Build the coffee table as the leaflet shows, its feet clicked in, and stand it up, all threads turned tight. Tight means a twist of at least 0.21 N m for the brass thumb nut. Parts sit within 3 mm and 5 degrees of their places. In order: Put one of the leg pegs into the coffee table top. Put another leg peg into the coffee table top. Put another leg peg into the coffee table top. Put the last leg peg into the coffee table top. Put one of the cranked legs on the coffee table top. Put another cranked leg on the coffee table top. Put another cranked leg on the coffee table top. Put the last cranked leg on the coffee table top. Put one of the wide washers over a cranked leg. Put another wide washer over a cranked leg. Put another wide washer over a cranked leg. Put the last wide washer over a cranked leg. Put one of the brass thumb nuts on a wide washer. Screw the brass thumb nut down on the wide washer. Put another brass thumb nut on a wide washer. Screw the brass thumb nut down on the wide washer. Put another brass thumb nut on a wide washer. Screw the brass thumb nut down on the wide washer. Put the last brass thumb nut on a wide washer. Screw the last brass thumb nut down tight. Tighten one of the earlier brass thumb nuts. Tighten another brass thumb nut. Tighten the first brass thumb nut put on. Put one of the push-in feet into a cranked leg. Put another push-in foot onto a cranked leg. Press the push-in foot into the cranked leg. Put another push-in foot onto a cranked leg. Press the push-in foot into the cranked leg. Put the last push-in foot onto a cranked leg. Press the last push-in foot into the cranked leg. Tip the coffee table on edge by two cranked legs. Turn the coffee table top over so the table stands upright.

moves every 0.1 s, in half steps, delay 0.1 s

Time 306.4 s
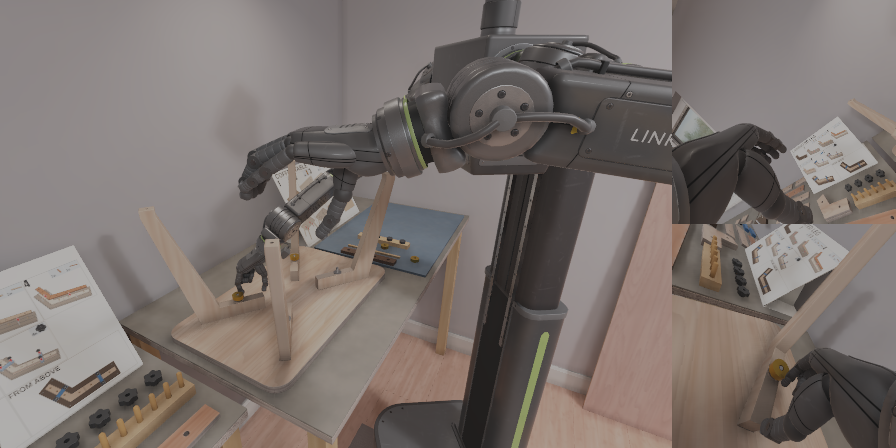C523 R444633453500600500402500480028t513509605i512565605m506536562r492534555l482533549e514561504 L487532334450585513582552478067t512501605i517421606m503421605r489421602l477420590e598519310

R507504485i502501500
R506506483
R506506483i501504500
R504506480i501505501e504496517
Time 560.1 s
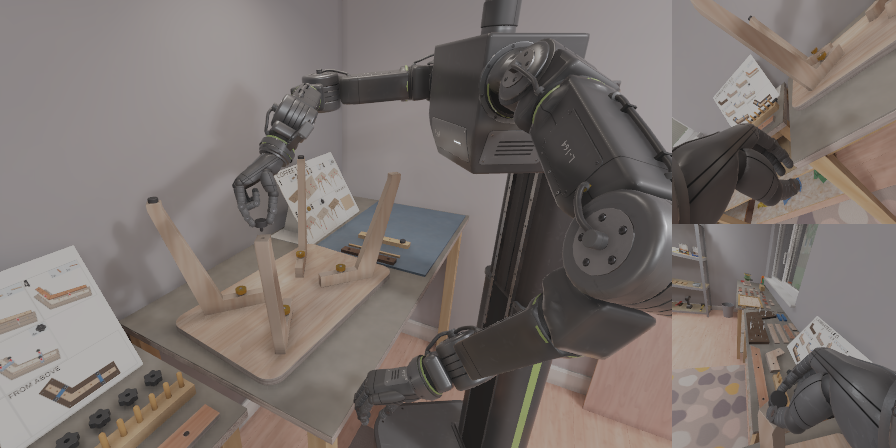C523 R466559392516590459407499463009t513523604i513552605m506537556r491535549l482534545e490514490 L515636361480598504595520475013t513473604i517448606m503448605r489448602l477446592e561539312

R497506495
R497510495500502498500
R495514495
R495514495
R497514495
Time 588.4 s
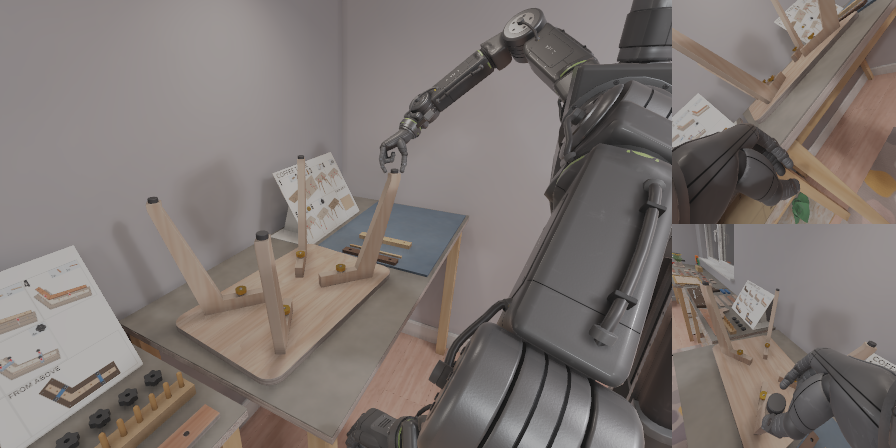C523 R540564496499590456400500503022t513514605i512560605m506536559r492534552l482533547e620483495 L513649352486598514564520426013t513473604i517448606m503448605r489448602l477446592e524551286

R510474500t500503500
Rl500500501
Rr500500501l500500502
Rr500500501
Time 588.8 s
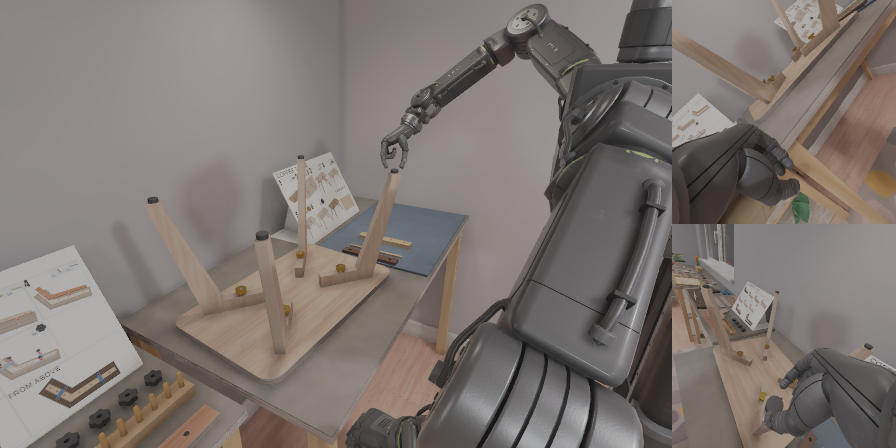C523 R541561496499590457400500503018t513518605i513561605m506536562r492534554l482533549e622481494 L513649352486598514564520426013t513473604i517448606m503448605r489448602l477446592e524551286

hold
Rr500499501
Rt500503500i500497500
R504500499t500506500i500495500
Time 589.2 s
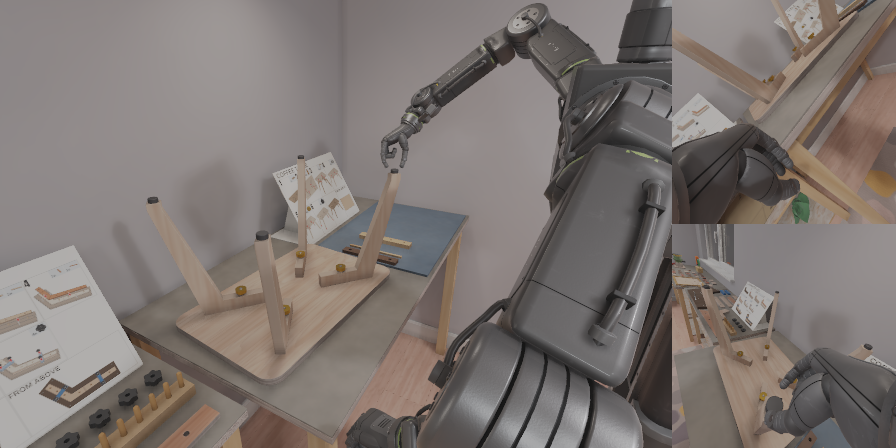C523 R541561496499590457400500503017t513519605i513560605m506536562r492534555l482533550e622481494 L513649352486598514564520426013t513473604i517448606m503448605r489448602l477446592e524551286

Ri500495500
Rt500505500i500495500
Rt500505500i500495500
Rt500505500i500495500
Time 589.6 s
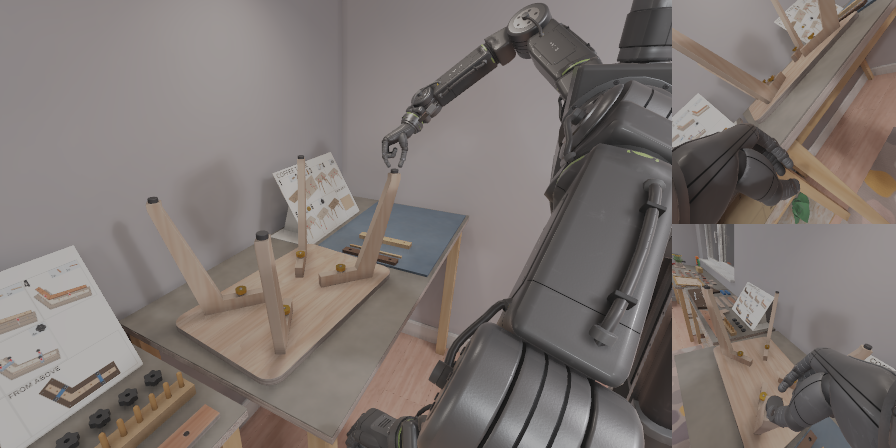C523 R542560496499590457400500503007t513525605i513554605m506536562r492533556l482533550e622481494 L513649352486598514564520426013t513473604i517448606m503448605r489448602l477446592e524551286

Rt500505500i501495500
Rt500505500i501495500
Rt500505500i501495500
Rt500506500i500495500
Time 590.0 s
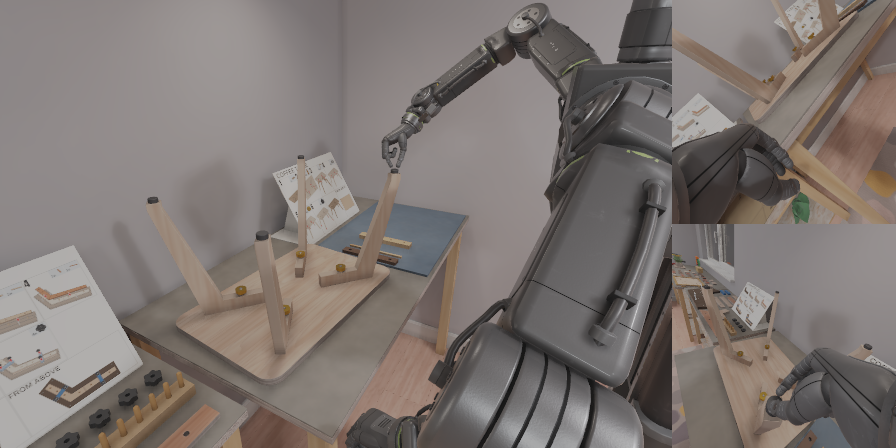C523 R542560496499590457400500503000t513530605i514549606m506536562r492533556l482533550e622481494 L513649352486598514564520426013t513473604i517448606m503448605r489448602l477446592e524551286

Rt500506500i500495500
Rt500503499i500497499
Rt501509497i502491497m500500499r500500499l500500499
Rt501511496i502488496m500500497r500500498l501500498
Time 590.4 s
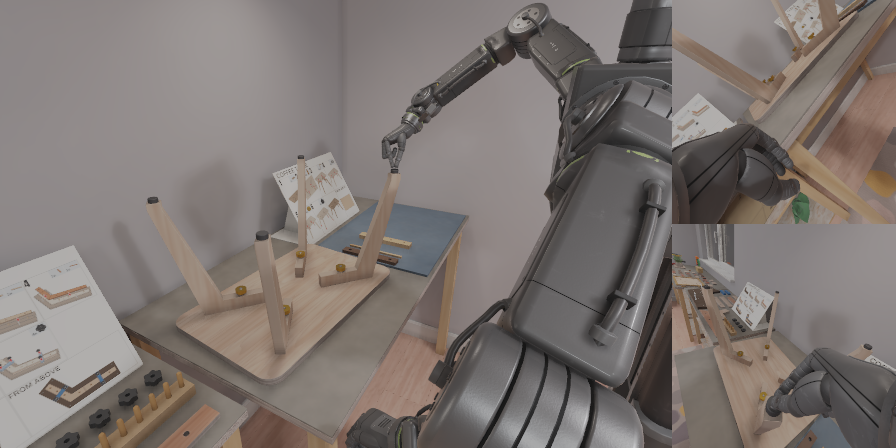C523 R542560496499590457400500503000t513534605i514543605m506536562r492533555l482533550e622481494 L513649352486598514564520426013t513473604i517448606m503448605r489448602l477446592e524551286

Rt501507498i501495498r500500497
R502506498t500504499i500499500m500500497l501500498
R502512498t500503499i500501500m499500500r500501499l500500499
R502516500t500505499i500499500m500500501r500501501l500500501
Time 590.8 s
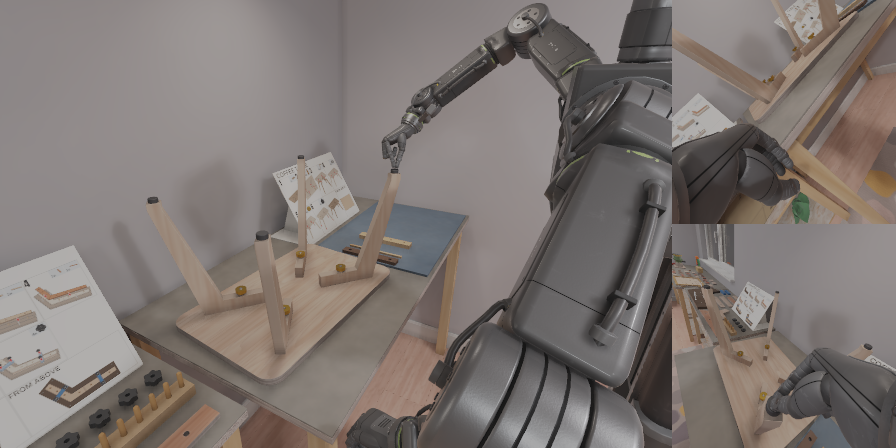C523 R542561496499590457400500503000t512534605i514543605m506537559r492533553l483533548e622481494 L513649352486598514564520426013t513473604i517448606m503448605r489448602l477446592e524551286

R502516500t500506498i500496499l500500501
R502520500t500511496i502491496r500501500
R500524500t500514495i503487495m500500498r500500498l500501498
R500528500t500519491i503482491m500500497
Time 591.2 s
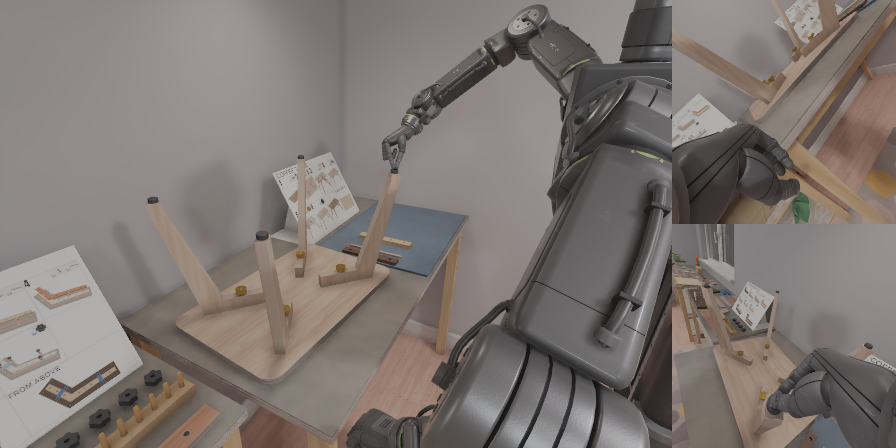C523 R542562496499590457400500503000t515535605i515543606m506536560r492535553l482533549e621482494 L513649352486598514564520426013t513473604i517448606m503448605r489448602l477446592e524551286

R500532498i500481491r500500498
R498534498t499519492i497483492m500500497r500500498l500500498
R498540498i501481491r500500498
R495506505i503480491m500500497r500500498l500501498
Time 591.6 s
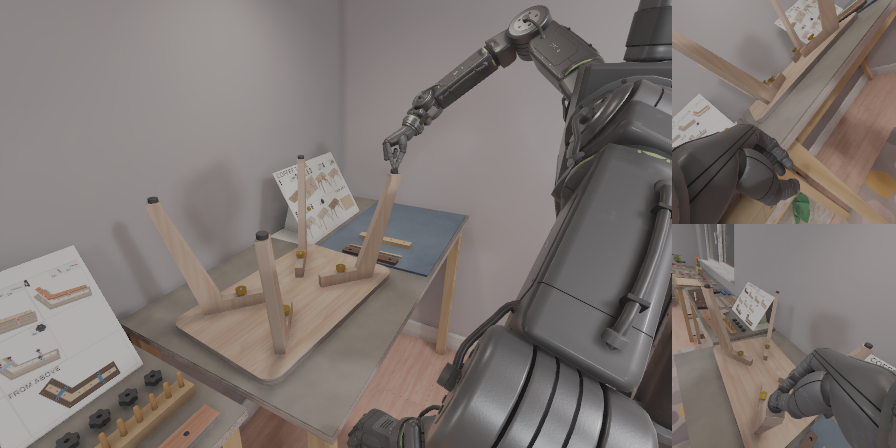C523 R542562496498590457400499503000t514537604i514543606m506537556r492534551l482534546e621483495 L514649352486598515564520426013t513473604i517448606m503448605r489448602l477446592e524551286

R495506503r500500498
Rt500515494i503483493m500501498r500501498l500501498
Rt499513495i502488495
Rt498507498i501495499m500500502r500501501l501499501
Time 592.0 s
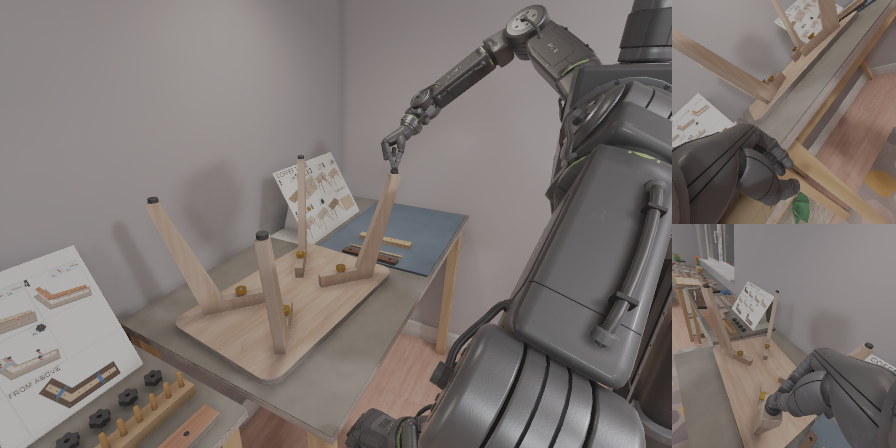C523 R541562496499590456400500503000t516534605i514542605m506537554r492535548l482535544e621482494 L513649352486598514564520426013t513473604i517448606m503448605r489448602l477446592e524551286

Rt498509497i501494498m500499504r500500503l501499503
R502508500t499515494i502486494m500500503r500500502l501499502
Rm500500501
Rt499513495i501489495m500500499r500500499l500500499
